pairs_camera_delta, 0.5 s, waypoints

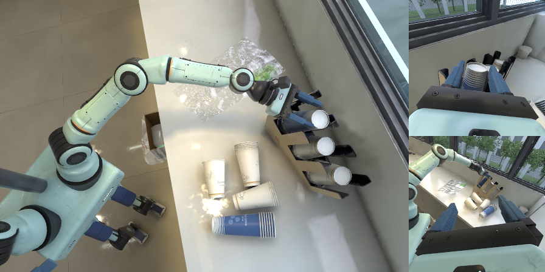R -321 315 575, 72 -62 32, 63 38 -68, 94. L 306 -63 763, 91 41 6, -40 91 -8, 55. Camera 1009, -10 -35 -93

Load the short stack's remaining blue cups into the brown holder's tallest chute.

R: position x=+0 y=+0 z=+0 | L: position x=-2 y=+3 z=+40 rotation rx=-0.1 ry=+0.1 rz=+0.1
